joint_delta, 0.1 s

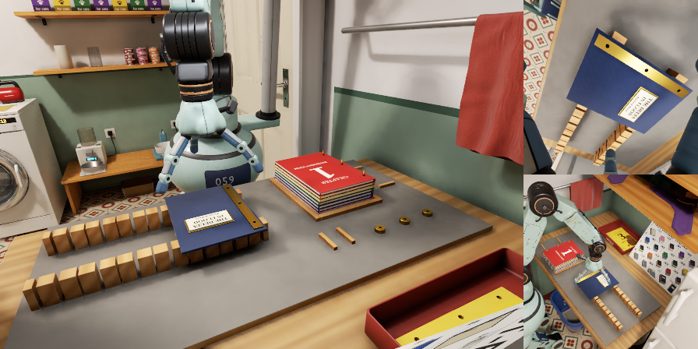R joints 20 8 128 4 39 -23, 312 -123 123, -5 1 -100, 100 -1 -5, 142, tips 0 -106 130, 93 53 131, -93 53 131. Torso joints 257. Base. Camera 884 -243 363, -84 36 -40, 41 91 -4

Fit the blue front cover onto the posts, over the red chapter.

R499517501499483501500t500500500i500500500m500500500 B500500500
